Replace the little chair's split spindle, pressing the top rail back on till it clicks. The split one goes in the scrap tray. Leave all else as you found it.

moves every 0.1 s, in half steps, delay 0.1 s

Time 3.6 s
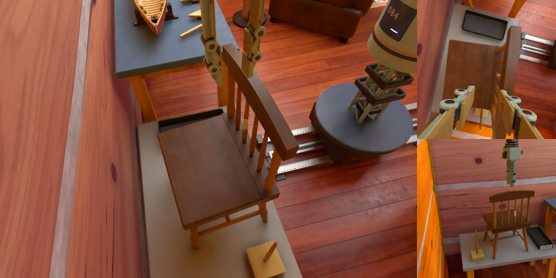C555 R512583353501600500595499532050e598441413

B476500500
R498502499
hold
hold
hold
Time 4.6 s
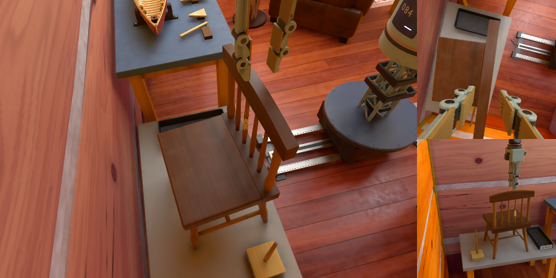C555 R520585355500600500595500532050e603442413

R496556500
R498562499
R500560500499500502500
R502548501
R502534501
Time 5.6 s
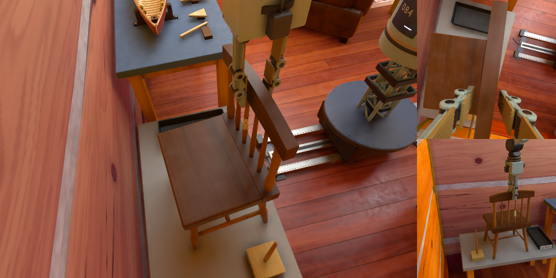C555 R519603355500600500595500532050e597449410

R500500500500500500460
R500500500500500500460
R500500500500500500466
hold
hold
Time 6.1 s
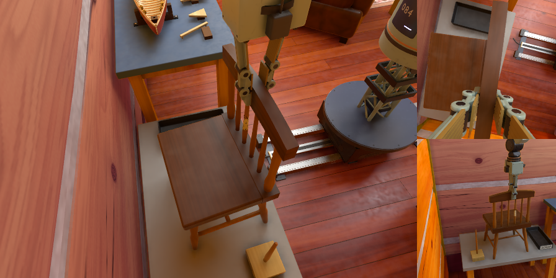C555 R519603355500600500595500532024e597449410

hold
R500496500
R500490500499500502500
R502484501498500504500
R502478501
R502476501
R500490500498500504500
R500502500
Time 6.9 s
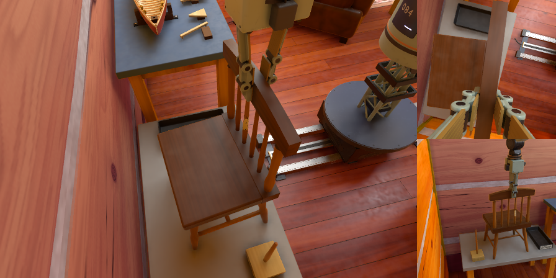C555 R519600355498600499595503532024e600447411

hold
hold
hold
R498498499
hold
R498500499
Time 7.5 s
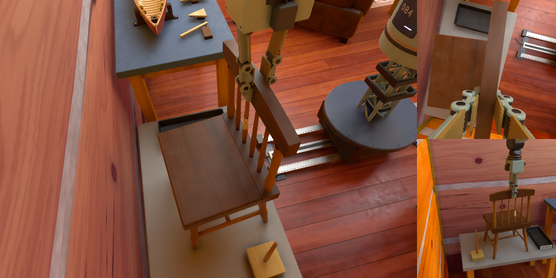C555 R519600355497600499595503532024e600447411

hold
hold
hold
R500486500
R496472498501500498500
R481456494
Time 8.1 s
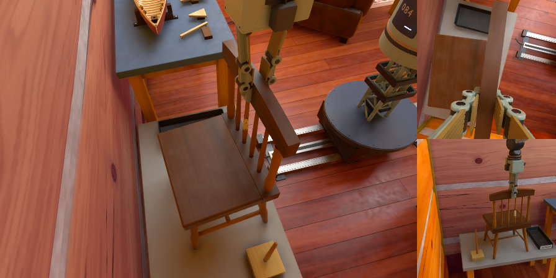C555 R519599355497600499595503532024e600446411

R460454487
R432474477501500498500
R412504471
R407538468
R416554472
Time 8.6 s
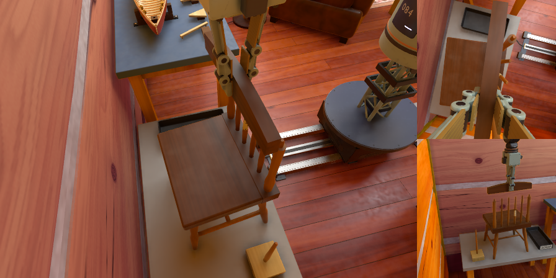C555 R503593349501600501595499532024e589460408

R436576477
R457592484
R478602490
R491604496
R498606499
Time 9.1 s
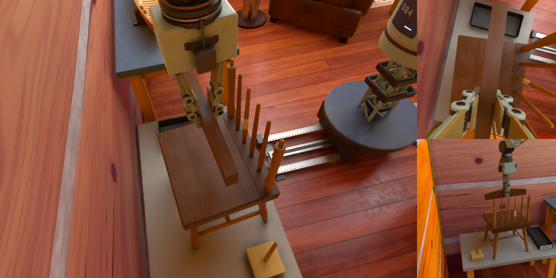C555 R490615345500600500595500532024e579480403

R502606501
R504606502
R502604501
R500594500
R502578501
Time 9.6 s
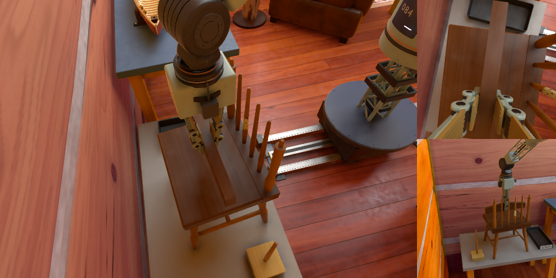C555 R490643345499600500595500532024e573495399

R502552501
R500534500
R500520500
R500516500
R502510501
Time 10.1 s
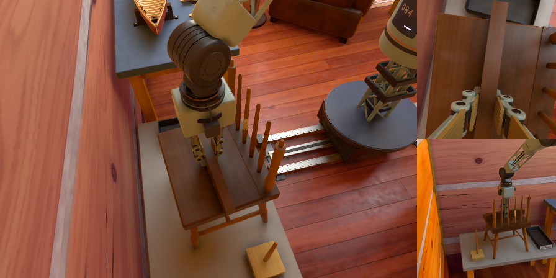C555 R490655345499600500595501532024e571501398

hold
hold
R499504502500500500517
R500502500
R500500500
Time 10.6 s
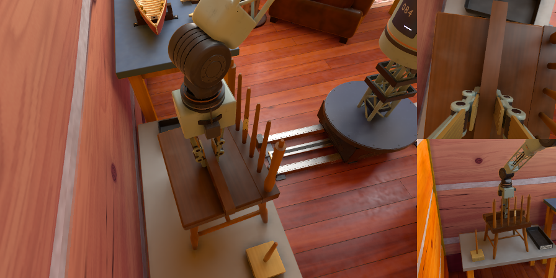C555 R490655345499600500595501532024e571501398

hold
hold
hold
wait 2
R500488500
R500470500499500502500
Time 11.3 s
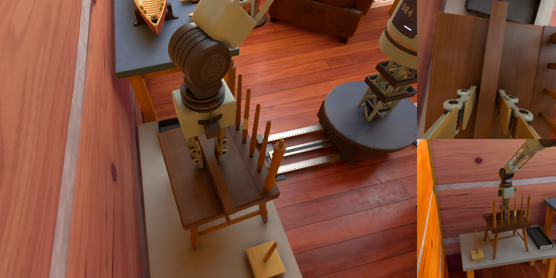C555 R491655345499600499595501532042e572500398

R500440500498500504500
R500416500496500505488
R505398504492494508500
R509394508490488513500
R513398510488484519500
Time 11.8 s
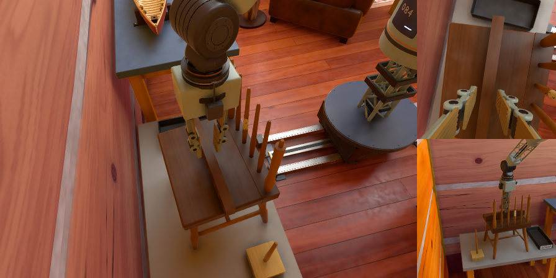C555 R491635346493600495593509534031e579479403

R517404512486482522500
R518406514485482524500
R518406514486482527500
R518410514488482528500
R521420516492482529500
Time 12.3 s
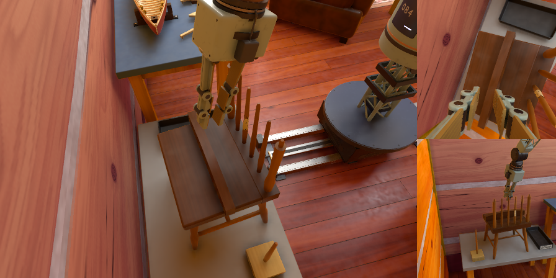C555 R496609349471593479581536546030e595448415

R528432516494482530500
R532444516496480529500
R536458518500482530500
R540468519502482531500
R544478519505482533500
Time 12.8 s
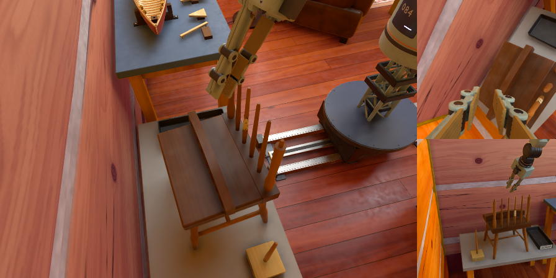C555 R504593353450580468558559556030e609432422

R544486524508484532500
R547494523511486531500
R549500523512486532500
R550506522515486531500
R548510519517486531500
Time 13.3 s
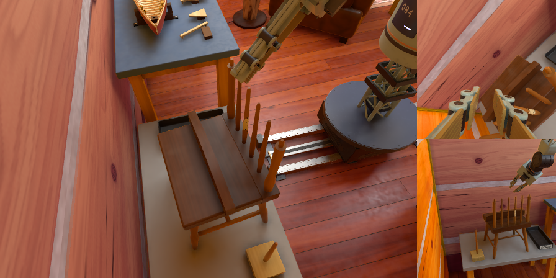C555 R517590360433565464528567569030e615429419

R544512519520488530500
R540516518520488530500
R536520513520488530500
R530524511520490528500
R525528509522490529500
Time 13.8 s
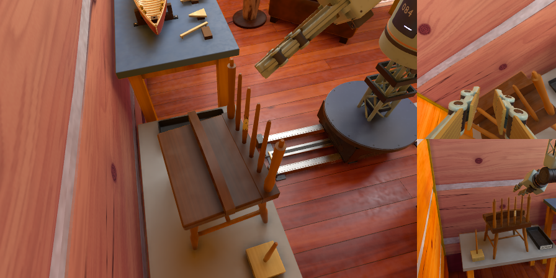C555 R528594364421550465501558582030e613437408

R520532509522492529500
R513538506521492531500
R510540502523492532500
R504544502523494532500
R501548498523496532500
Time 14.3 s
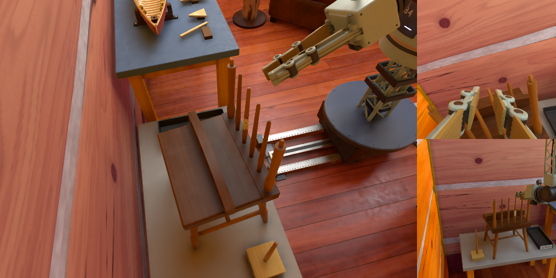C555 R533602367413535466480536591030e605456392

R494554498521496533500
R491558496521496533500
R489558495521498533500
R489556495518498534500
R491546496514500528500
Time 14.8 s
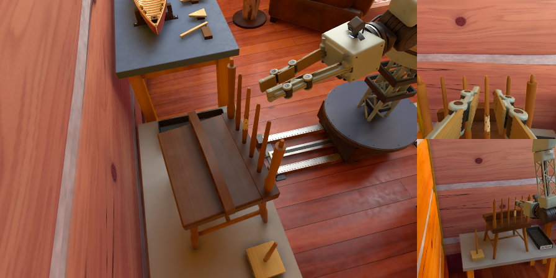C555 R532615366407517468469509595030e595488377

R493532497509500519500
R497516497504500511500
R497510501
hold
hold
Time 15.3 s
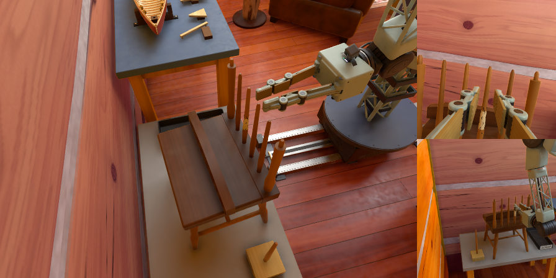C555 R530620365405507468468500595030e592499374

R486502496
R474502491
R460502487
R454504485
R458504486
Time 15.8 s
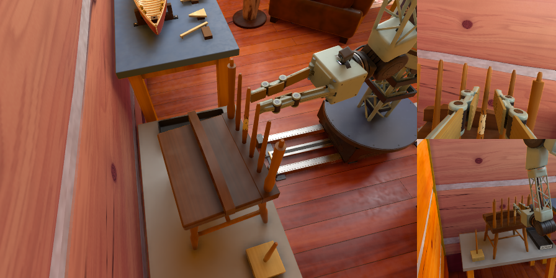C555 R524621363405507469469500595030e589499377

R470502489
R485500495
hold
hold
R501500498500498500470
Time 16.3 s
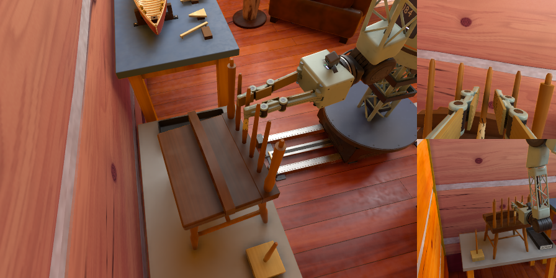C555 R518621362405507469469500595030e588498378

hold
R500500500500500500500
hold
hold
hold
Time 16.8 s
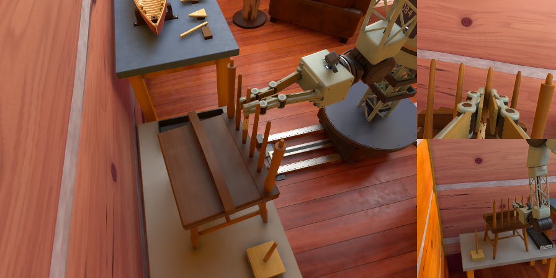C555 R518621362405507468468500595009e588498379

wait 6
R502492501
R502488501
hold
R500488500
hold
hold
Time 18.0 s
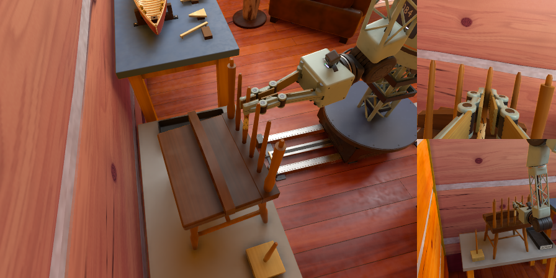C555 R518620362405507468468500595009e588497379

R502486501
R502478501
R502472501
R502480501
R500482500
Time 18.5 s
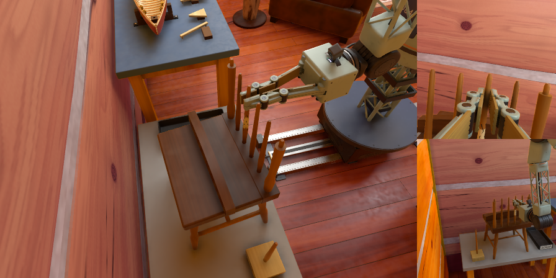C555 R519616362405507468468500595011e589492380

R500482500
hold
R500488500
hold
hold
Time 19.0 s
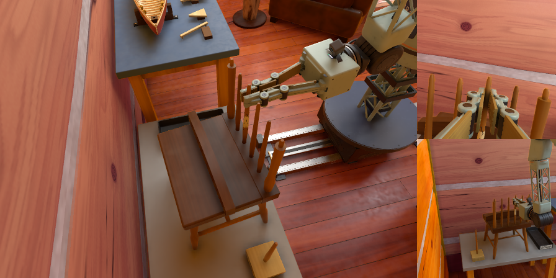C555 R519614362406508468468500595008e590490381

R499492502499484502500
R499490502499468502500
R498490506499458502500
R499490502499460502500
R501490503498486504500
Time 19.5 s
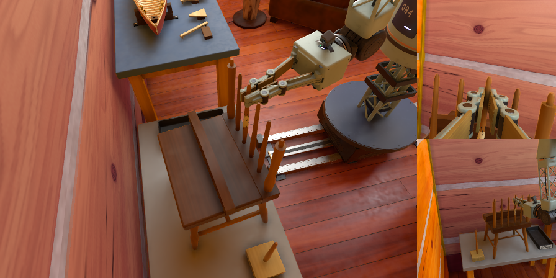C555 R518613362415508448448501585009e578489397

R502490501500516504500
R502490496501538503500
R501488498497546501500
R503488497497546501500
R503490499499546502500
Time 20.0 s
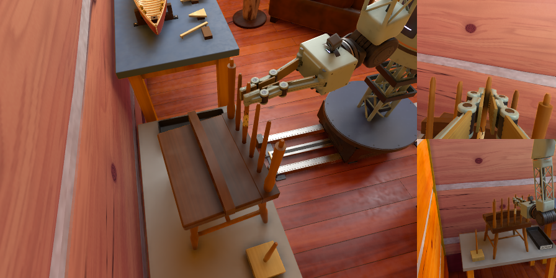C555 R518612362405508470470500595009e592488380

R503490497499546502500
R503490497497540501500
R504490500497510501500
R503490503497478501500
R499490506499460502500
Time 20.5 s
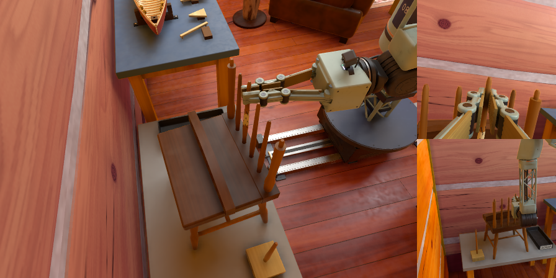C555 R519611361401507487487500599009e602487371

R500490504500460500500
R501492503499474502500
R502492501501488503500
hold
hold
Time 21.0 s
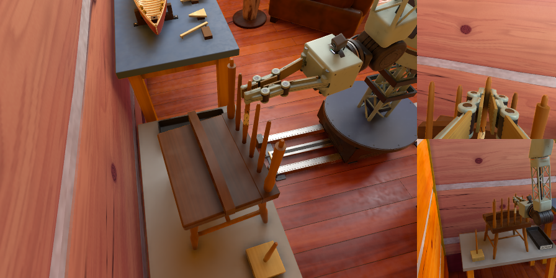C555 R519611361405508468468500595008e591486382

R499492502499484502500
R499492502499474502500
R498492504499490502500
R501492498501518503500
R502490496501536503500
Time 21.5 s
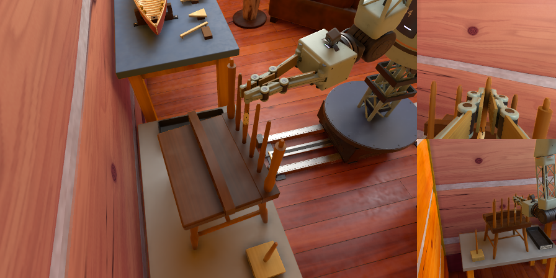C555 R518610361407508464463500593008e589486385

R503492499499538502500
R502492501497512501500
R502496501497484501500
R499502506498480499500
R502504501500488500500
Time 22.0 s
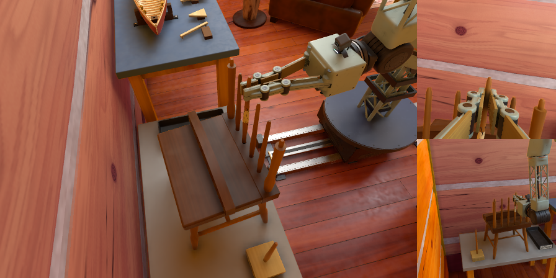C555 R518608361405507470470500595008e593485381

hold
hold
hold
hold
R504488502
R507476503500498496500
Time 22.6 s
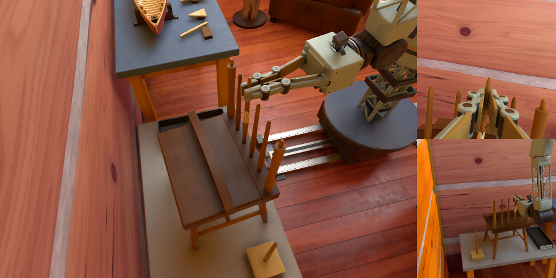C555 R519609362405507468468500595008e592485382

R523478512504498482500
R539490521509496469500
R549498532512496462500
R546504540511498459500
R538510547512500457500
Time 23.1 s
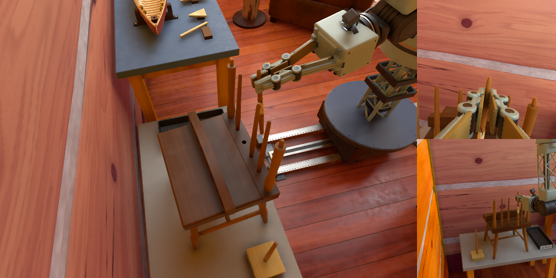C555 R527605367410527467466502594008e600462392

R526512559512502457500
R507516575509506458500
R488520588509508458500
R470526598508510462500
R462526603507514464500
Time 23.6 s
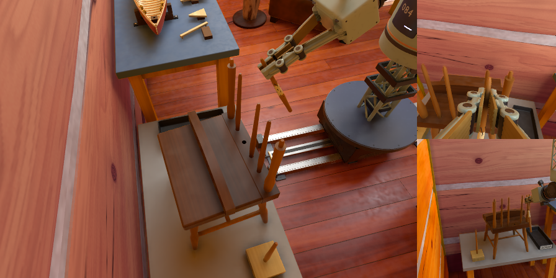C555 R530610385423558474472505596008e602442415

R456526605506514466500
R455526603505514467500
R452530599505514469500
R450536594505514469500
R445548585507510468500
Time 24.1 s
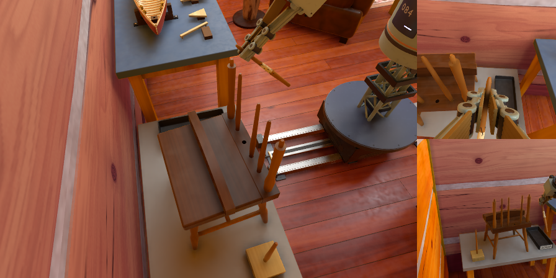C555 R518618412441579484485508599008e594437439

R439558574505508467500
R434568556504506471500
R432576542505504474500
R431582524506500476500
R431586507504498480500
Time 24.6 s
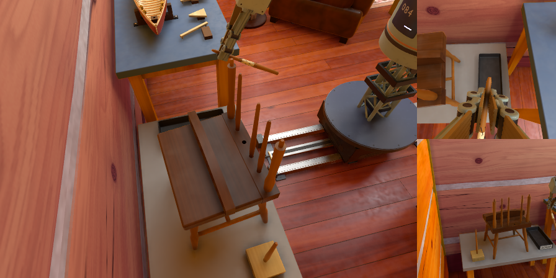C555 R501635429466593491493507599008e577452450

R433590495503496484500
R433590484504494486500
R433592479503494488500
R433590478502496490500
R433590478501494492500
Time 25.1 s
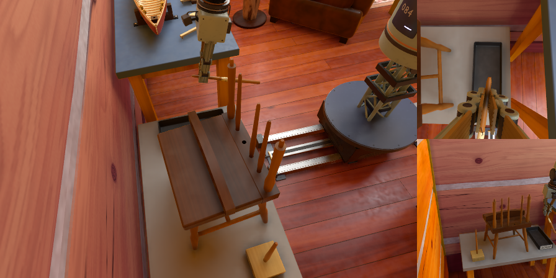C555 R482659427484599493490505599008e558481448

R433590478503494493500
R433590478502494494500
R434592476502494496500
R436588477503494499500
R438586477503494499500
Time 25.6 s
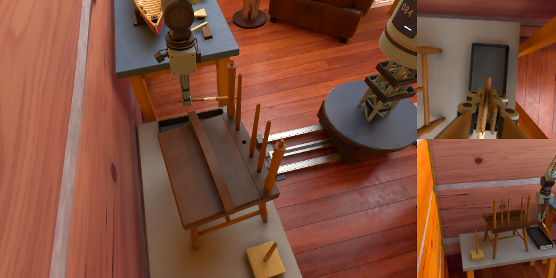C555 R465682422496600496485503599008e547517444

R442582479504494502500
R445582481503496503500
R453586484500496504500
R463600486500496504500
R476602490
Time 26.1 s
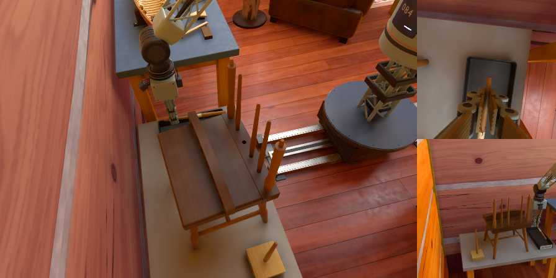C555 R450704418500600500480500598008e543555442

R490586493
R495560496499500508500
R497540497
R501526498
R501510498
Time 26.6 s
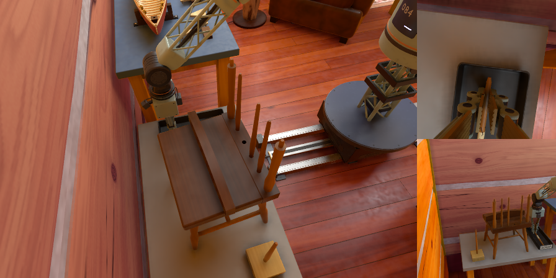C555 R448722417498600500480500598009e544571442

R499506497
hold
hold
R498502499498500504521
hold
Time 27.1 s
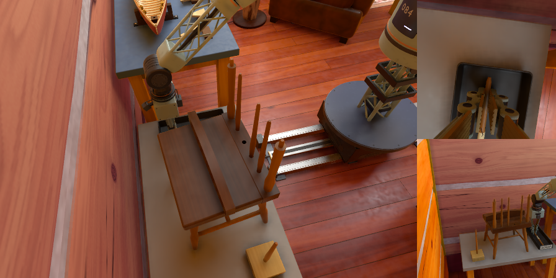C555 R448723417498600500479500598008e544571442

hold
R500500500
hold
hold
hold
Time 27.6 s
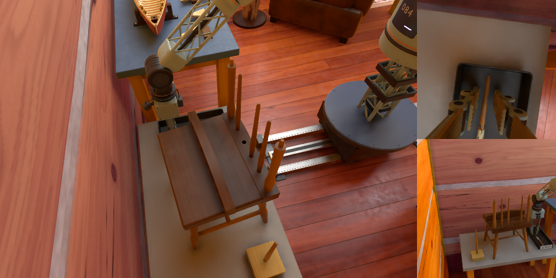C555 R448723417497600499480500598030e544570442

hold
R500486500
R500468500
R502436501501502498500
R506414501502504496500
R513396499502512496500
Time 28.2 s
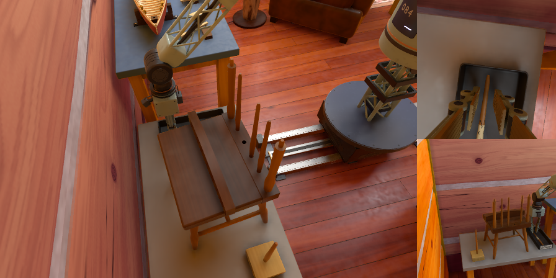C555 R449714417497600499481500598030e543556441

R522390499501520494500
R529388499501524492500
R530390500501528492500
R533390499501530492500
R533390499501528492500
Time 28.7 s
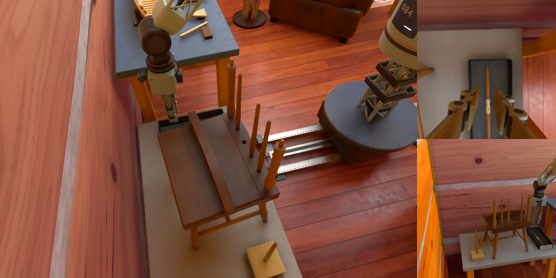C555 R455685416498600500501500600030e546523441

R531390498503528493500
R532390496503528493500
R536392487502530494500
R538396477502530496500
R543402462502530496500
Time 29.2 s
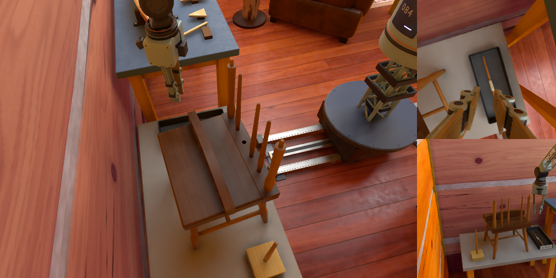C555 R464656415500600500528500596030e554495440

R544412449502530494500
R547424433502528494500
R548438419502526496500
R549456408501522498500
R547470403501520498500
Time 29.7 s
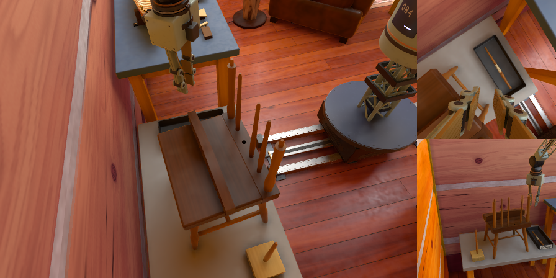C555 R476635398500600501551499586030e565479429

R545484397499518497500
R541492396499516497500
R539500395498514499500
R540502393498512499500
R542500394497512501500
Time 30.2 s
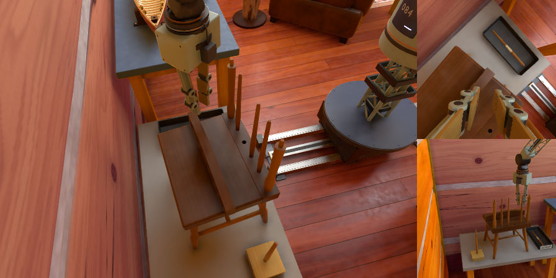C555 R487632370501600501564499577030e573480413

R542500394497514501500
R541500396497514501500
R539500395497514503500
R539502395497512503500
R541500396495512502500
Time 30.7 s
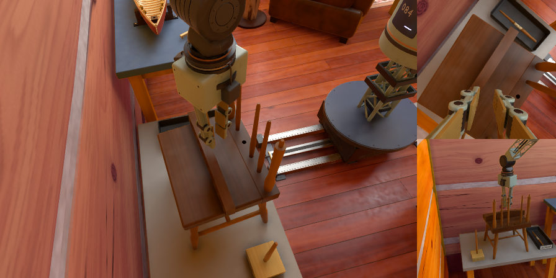C555 R498632342499600501574500568030e581484396

R539500395494514504500
R541500396494514504500
R541502396494514504500
R541506396492516503500
R546512400493518501500
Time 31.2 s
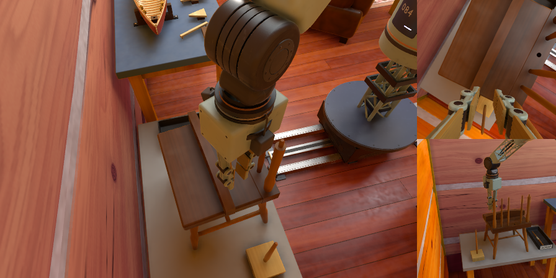C555 R509633313496600498582504557030e590490381

R550524404495518502500
R556546415496520500500
R560558432497522497500
R557570455500522496500
R554572471502520496500
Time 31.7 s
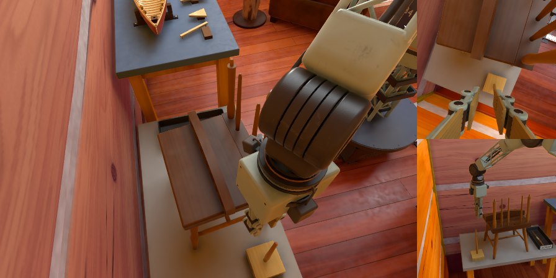C555 R523643291496600498591504540030e597502368

R539556486502514496500
R524536495500508496500
R511516500
R502504501498500499500
hold
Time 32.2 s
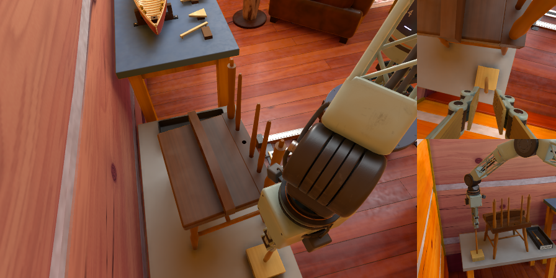C555 R531654288499600500595501532030e598507364

hold
hold
hold
R500510500
R499520502
